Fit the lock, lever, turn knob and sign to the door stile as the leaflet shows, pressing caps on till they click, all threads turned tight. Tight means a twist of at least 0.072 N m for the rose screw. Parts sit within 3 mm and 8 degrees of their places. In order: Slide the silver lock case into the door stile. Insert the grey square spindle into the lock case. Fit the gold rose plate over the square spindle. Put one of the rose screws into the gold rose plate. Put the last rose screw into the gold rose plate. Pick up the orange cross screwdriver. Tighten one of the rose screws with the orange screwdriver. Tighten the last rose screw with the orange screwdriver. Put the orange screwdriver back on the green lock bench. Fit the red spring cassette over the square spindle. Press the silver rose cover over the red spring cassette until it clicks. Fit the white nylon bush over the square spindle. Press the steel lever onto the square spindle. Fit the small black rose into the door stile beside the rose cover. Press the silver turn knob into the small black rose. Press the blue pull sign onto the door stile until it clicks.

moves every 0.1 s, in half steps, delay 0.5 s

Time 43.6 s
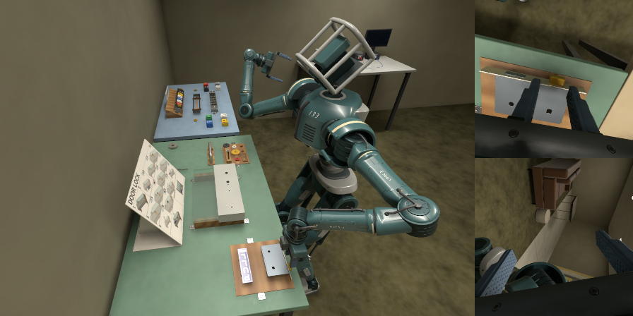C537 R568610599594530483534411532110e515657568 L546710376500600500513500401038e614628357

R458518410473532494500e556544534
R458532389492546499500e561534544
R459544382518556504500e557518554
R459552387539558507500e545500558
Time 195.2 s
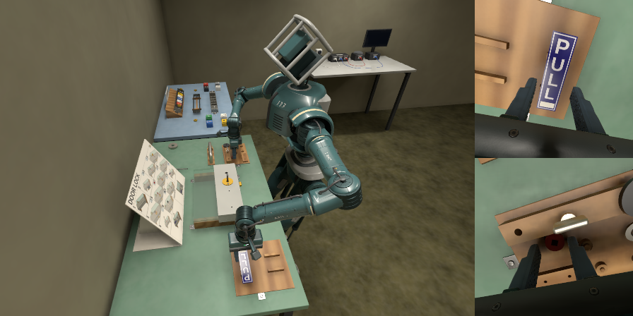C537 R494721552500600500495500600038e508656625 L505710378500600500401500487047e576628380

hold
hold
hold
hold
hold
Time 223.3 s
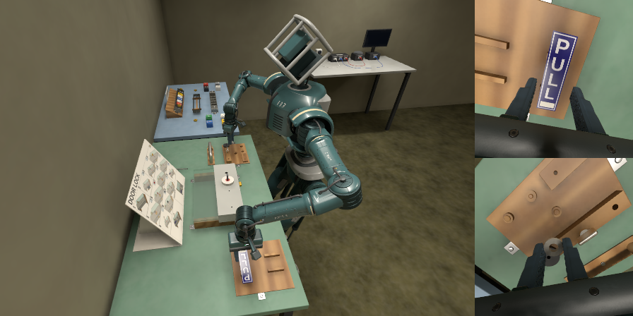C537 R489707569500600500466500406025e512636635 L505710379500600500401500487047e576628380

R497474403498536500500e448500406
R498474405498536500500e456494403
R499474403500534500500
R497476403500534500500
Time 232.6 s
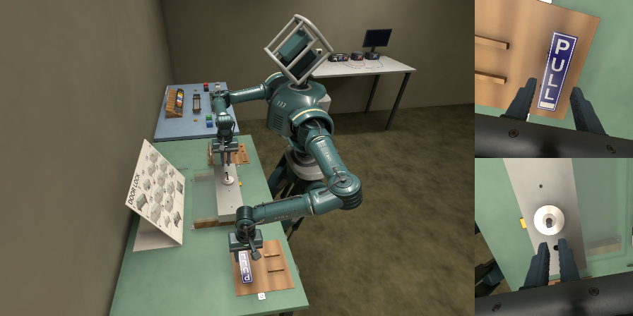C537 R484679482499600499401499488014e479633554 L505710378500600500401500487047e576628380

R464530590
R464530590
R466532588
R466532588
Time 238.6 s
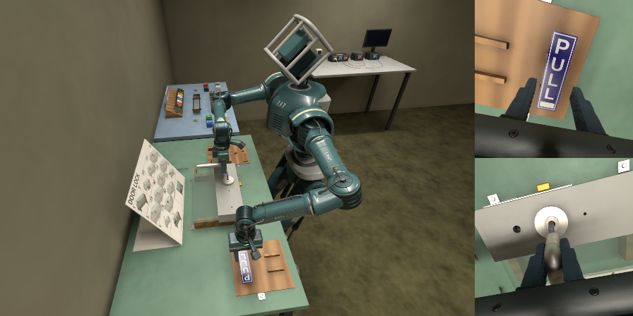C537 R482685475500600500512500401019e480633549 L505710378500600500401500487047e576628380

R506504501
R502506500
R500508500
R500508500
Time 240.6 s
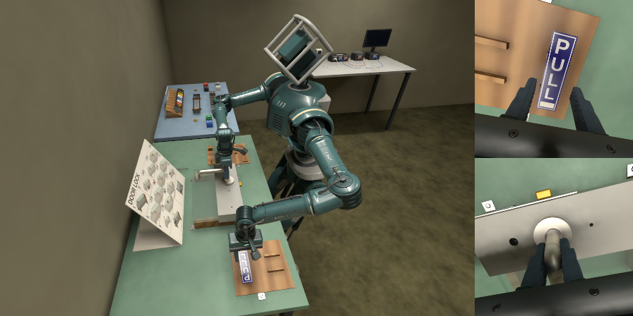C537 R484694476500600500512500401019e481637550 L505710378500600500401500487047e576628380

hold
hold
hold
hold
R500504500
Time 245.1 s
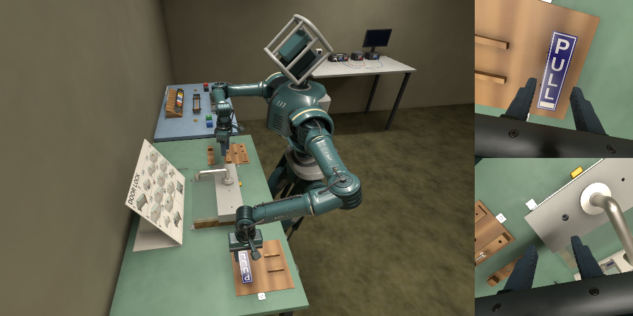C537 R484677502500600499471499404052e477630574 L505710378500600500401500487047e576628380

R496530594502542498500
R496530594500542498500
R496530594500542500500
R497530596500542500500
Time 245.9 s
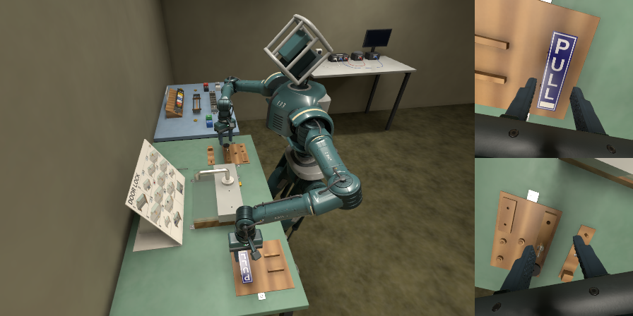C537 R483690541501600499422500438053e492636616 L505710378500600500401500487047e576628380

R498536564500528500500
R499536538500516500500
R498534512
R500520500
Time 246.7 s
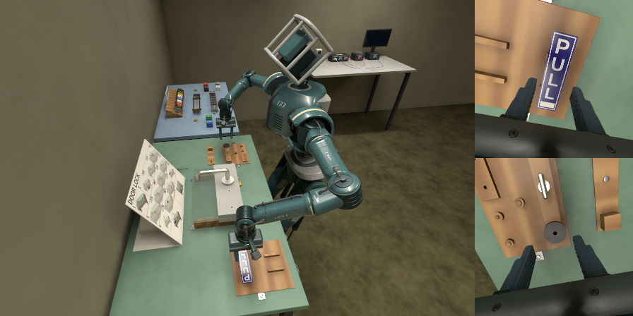C537 R482705577500600499401500487053e520636639 L505710379500600500401500487047e576628380

R498514500
R500526498
R500536498
R498540498
R498534500
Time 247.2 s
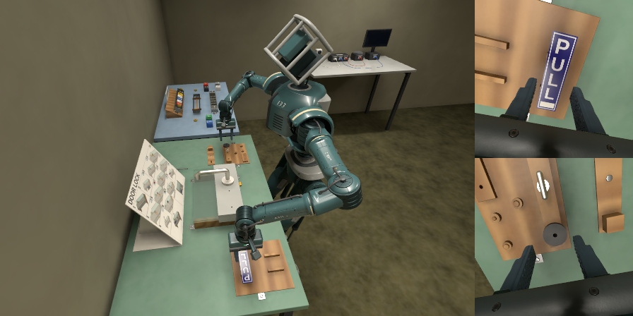C537 R482707577500600500401500487053e520636639 L505710378500600500401500487047e576628380

R500522500
R502510500
R500504500
hold
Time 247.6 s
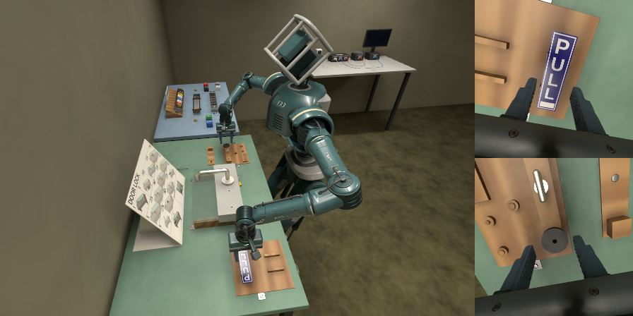C537 R482713576500600500401500487053e519638639 L505710378500600500401500487047e576628380

hold
R500500500500500500460
R500500500500500500460
R500500500500500500460
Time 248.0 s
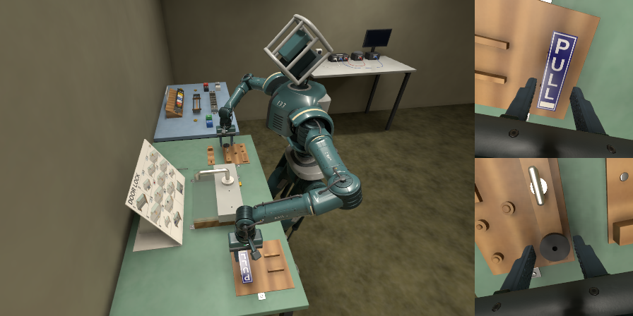C537 R482717577500600500401500487053e518640638 L505710378500600500401500487047e576628380

R500500500500500500460
R500500500500500500490
R500500500500500500490
R500500500500500500490
hold
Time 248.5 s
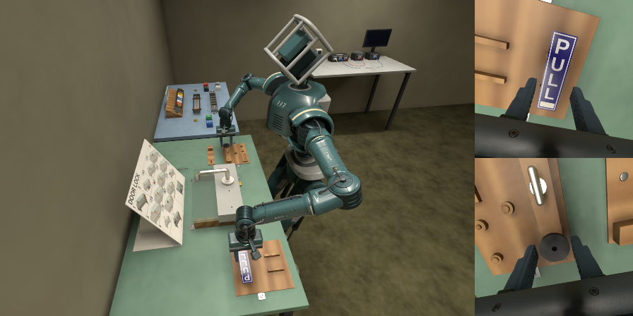C537 R482717577500600500401500487042e518640638 L505710378500600500401500487047e576628380

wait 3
R500474500e500484502
R501448494
R502438466
R503442434
R502456409502502500500
R503474398
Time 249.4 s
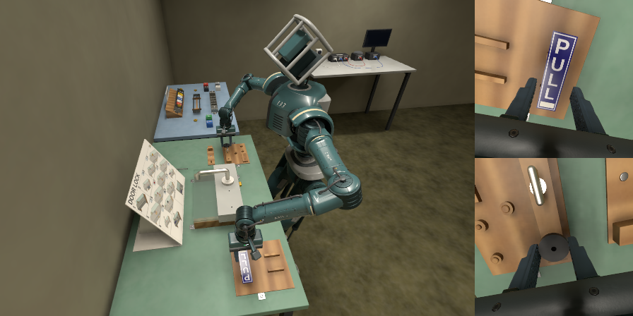C537 R482717577500600500401500487039e518640638 L505710378500600500401500487047e576628380

R504482394
R502484393498500500500e424514415
R502484393e429508408
R504484394
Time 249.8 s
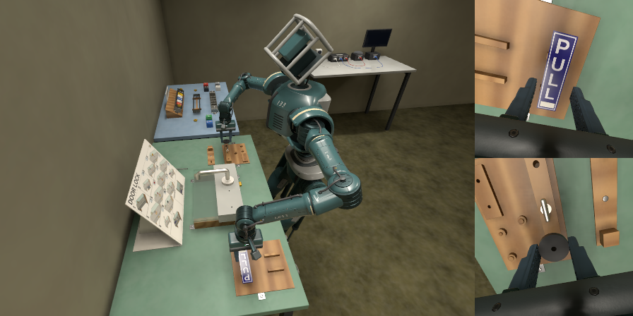C537 R482704566500600500401500487039e513638635 L505710378500600500401500487047e576627380

R504486394
R504484394498502500500
R504484394
R504486396
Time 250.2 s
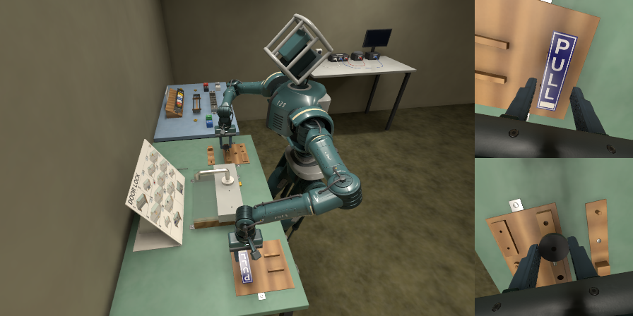C537 R482700543500600500401500488039e496642619 L505710379500600500401500487047e576627380

R503490404500500500500
R502496420
R501508448
R501518474
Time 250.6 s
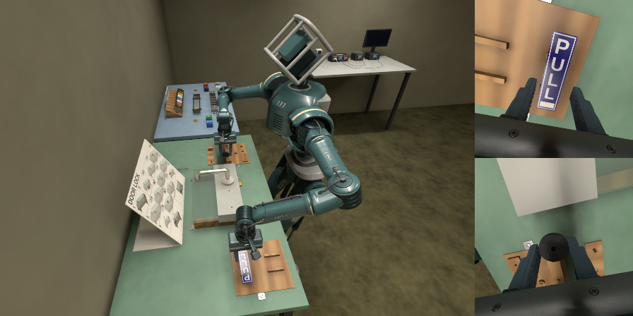C537 R483697520500600500401500489039e484644597 L505710378500600500401500487047e576628380

R501516490
hold
hold
hold
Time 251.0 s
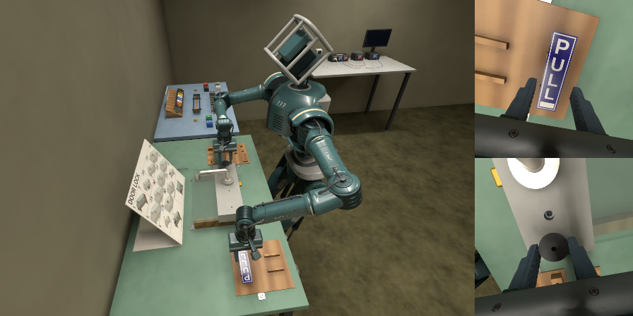C537 R483695500500600501401500489039e479644575 L505710378500600500401500487047e576628380

R500500498
R501500494
R501500490
R502502488
R502502488
R502502488
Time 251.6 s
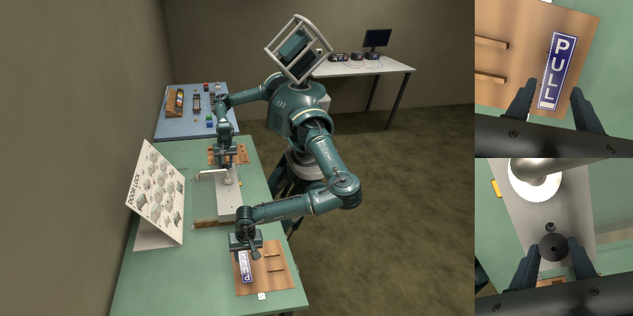C537 R483698498500600500401500489039e479645572 L505710378500600500401500487047e576628380

R501502490
R501502490
R501502490
R501506492
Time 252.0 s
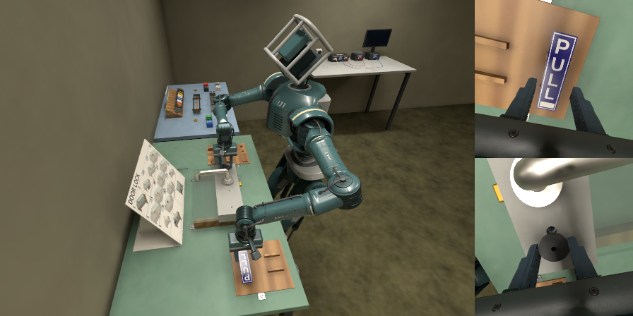C537 R484698496500600500401500489039e480645570 L505710378500600500401500487047e576628380

R501508496
R500510500
R500510500
R498510500
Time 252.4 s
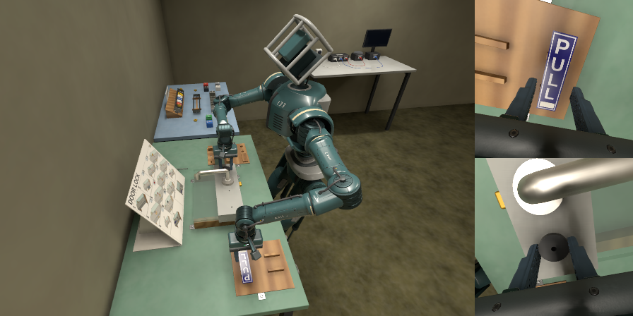C537 R484698494500600500401500489039e480646568 L505710378500600500401500487047e576628380

R500508500
R500508500
R500510500
R500510500
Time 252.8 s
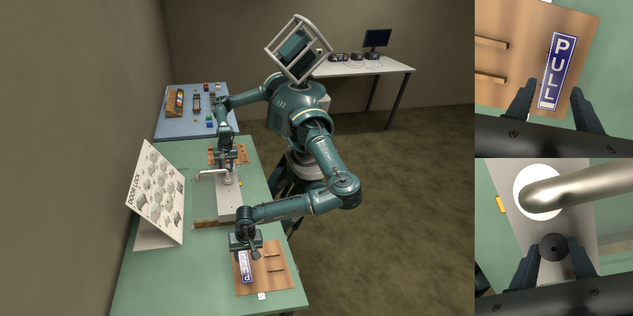C537 R484700493500600500401500489039e480646567 L505710378500600500401500487047e576628380

R500510500
R500500500
hold
hold
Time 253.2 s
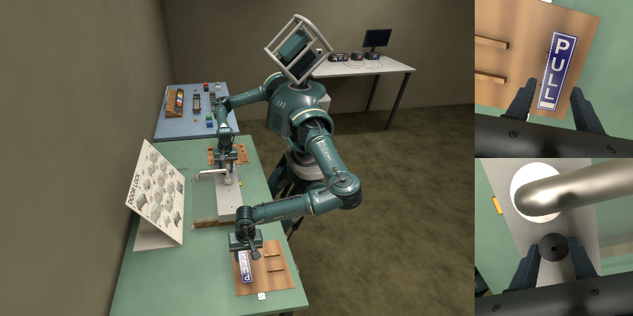C537 R484702493500600500401500489039e480647567 L505710378500600500401500487047e576628380

hold
hold
hold
R500500500500500500513
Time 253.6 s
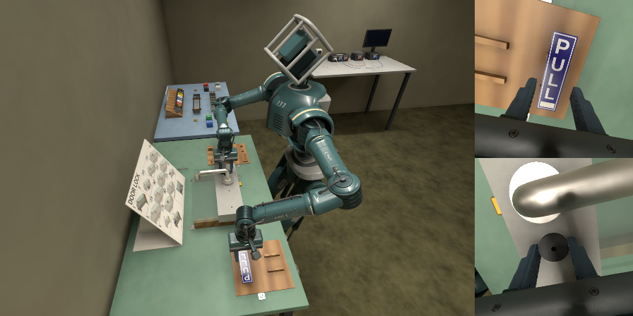C537 R484702493500600500401500489039e480648567 L505710379500600500401500487047e576628380

hold
hold
hold
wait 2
R500476502
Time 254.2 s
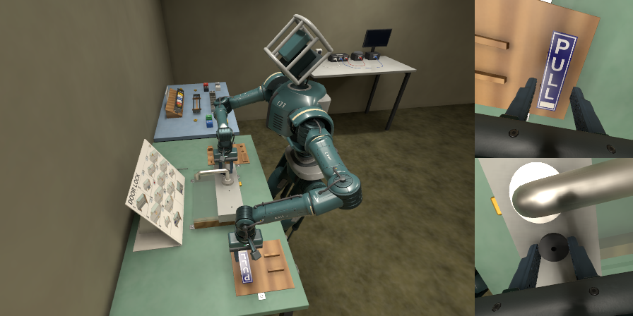C537 R484702493500600500401500489042e480648567 L505710378500600500401500487047e576628380

R501454510
R500456544
R500470581500500500470
R499488599
R499500601
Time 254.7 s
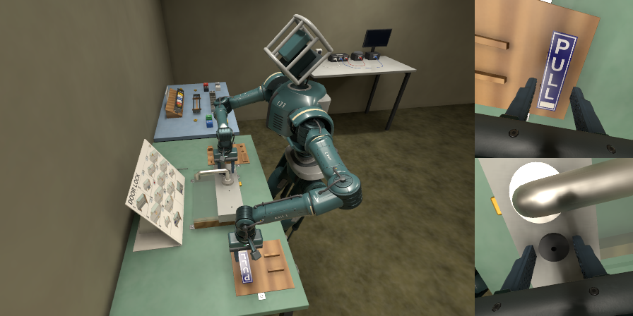C537 R484702493500600500401500489052e480648567 L505710378500600500401500487047e576628380

R501506603
R500508605
R500508605500498500500
R499508603
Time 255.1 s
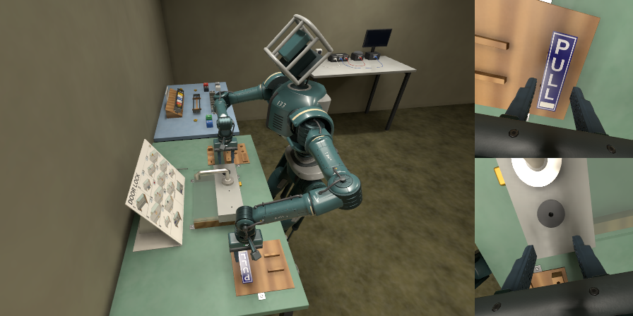C537 R484694502500600500401500489051e479643576 L505710378500600500401500487047e576628380

R499508603
R499510601
R500516589502498500500
R501522573
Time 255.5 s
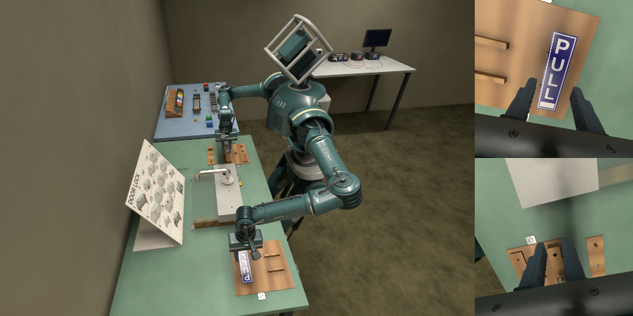C537 R484695528500600500401500488022e484643599 L505710378500600500401500487047e576628380

R500528542
R500530516
R498520502
hold
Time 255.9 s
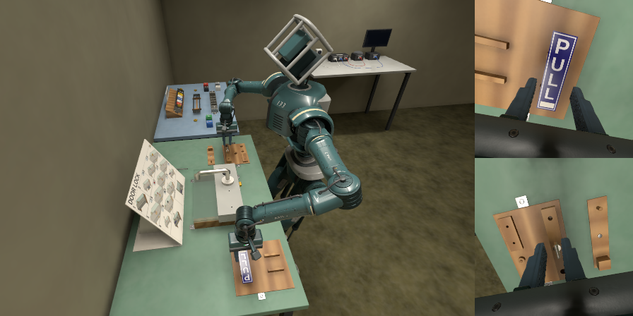C537 R485697550500600499401500488022e497641621 L505710378500600500401500487047e576628380

R500500500
hold
R500502500
R498514500
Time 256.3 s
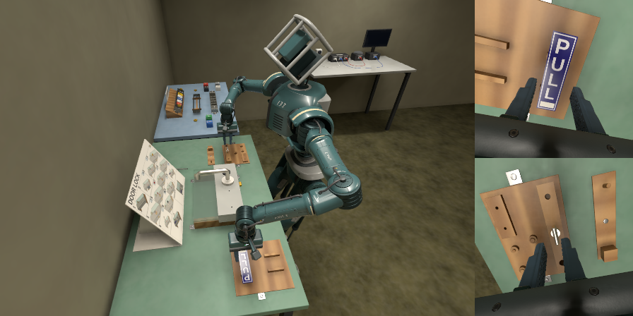C537 R485702558500600500401500487022e505641629 L505710378500600500401500487047e576628380

R496526499
R496538499
R498542502
R500534500
R500524500
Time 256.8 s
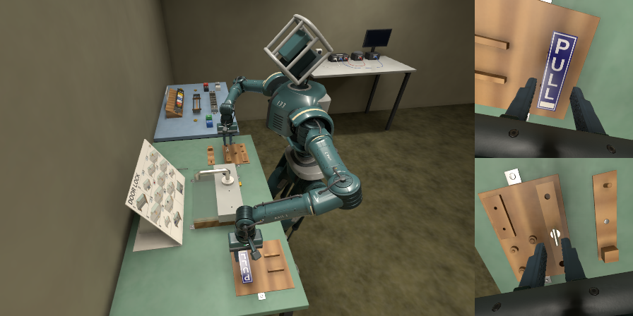C537 R485703558500600500401500487022e505641629 L505710378500600500401500487047e576628380

R500512500
hold
hold
R500500500500500500478
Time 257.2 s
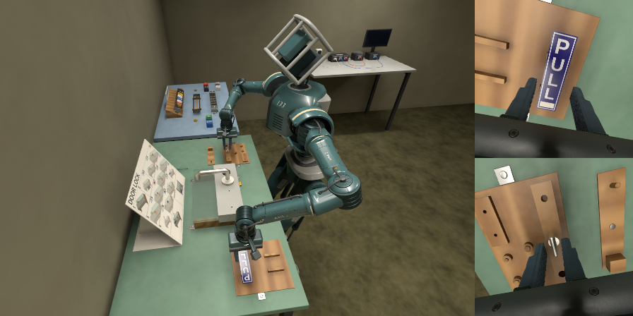C537 R484711558500600500401500487022e506644628 L505710378500600500401500487047e576628380

hold
hold
hold
hold
hold
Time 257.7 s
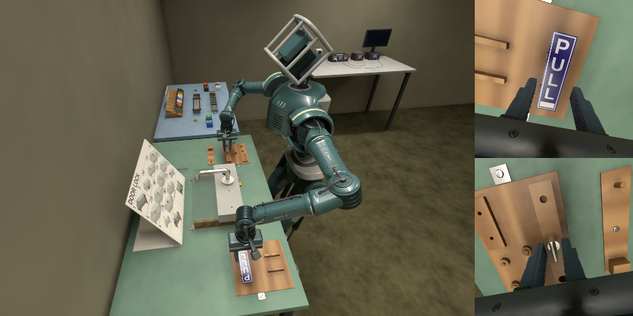C537 R484714558500600500401500487022e506645628 L505710378500600500401500487047e576628380

hold
hold
R500478500
R500452500
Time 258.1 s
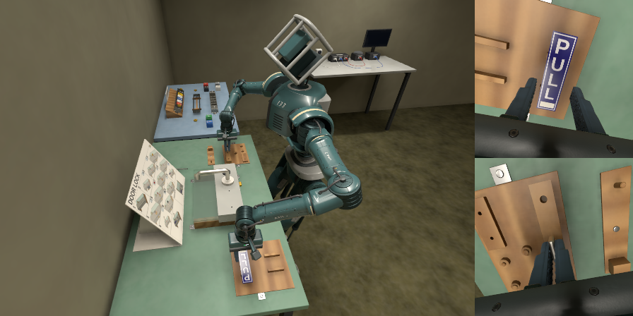C537 R484713558500600500401500487006e506645628 L505710378500600500401500487047e576628380

R499430492e490470501
R499418478e477468489
R500430452e457482462
R501450428e440492438
R502468411500502498500e434502421
R500478405
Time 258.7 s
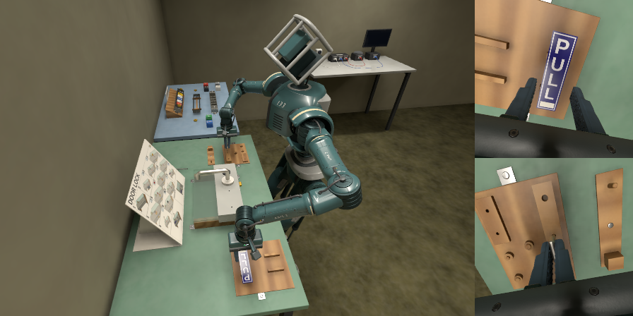C537 R484707558500600500401500487006e506644628 L505710378500600500401500487047e576628380

R501484403
R501484403
R502484405
R502486405
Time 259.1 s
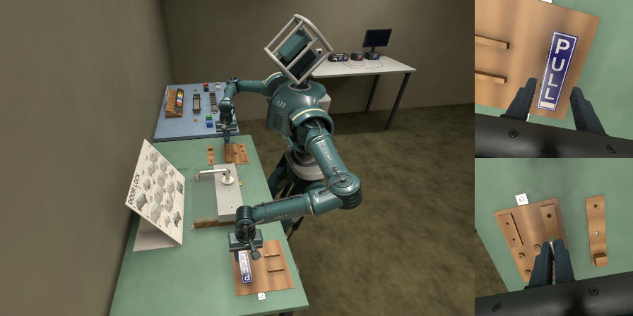C537 R484693545500600500401500487006e497639621 L505710378500600500401500487047e576628380

R500486405
R500488405
R501492413500502502500
R501498428
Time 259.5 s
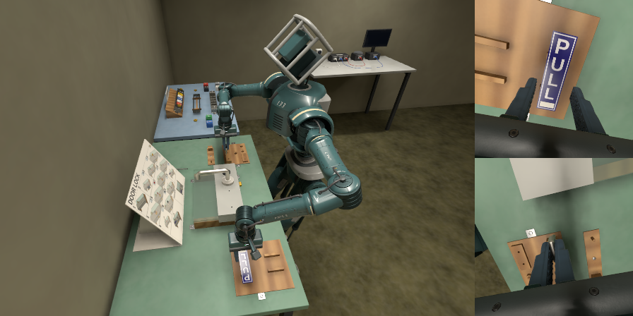C537 R484689524501600500401501488006e484640601 L505710378500600500401500487047e576628380

R500508454
R501516478498500500500
R501514492
hold
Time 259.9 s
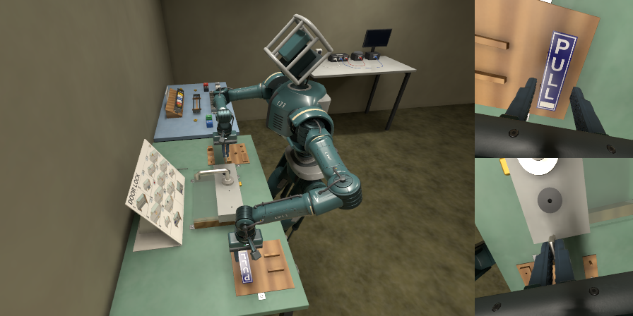C537 R484686503501600501401501488006e479639579 L505710378500600500401500487047e576628380

hold
hold
R500500500
R499500496
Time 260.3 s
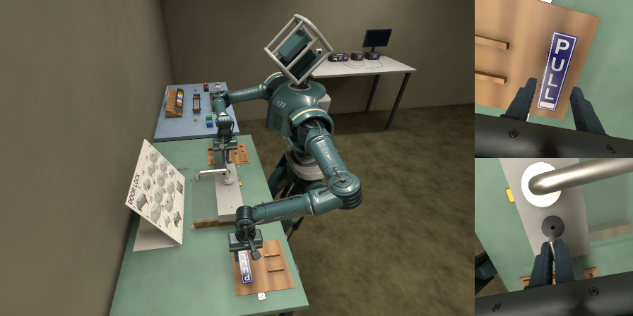C537 R484688495500600501401500489006e478640568 L505710378500600500401500487047e576628380

R499502492
R499502492
R501504494
R501506496
R500508498
R500508500
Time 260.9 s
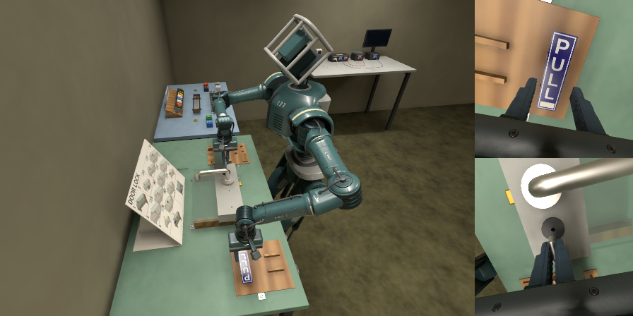C537 R484689494500600500401500489006e478640568 L505710378500600500401500487047e576628380

R500510500
R500512500
R500512500
R500510500
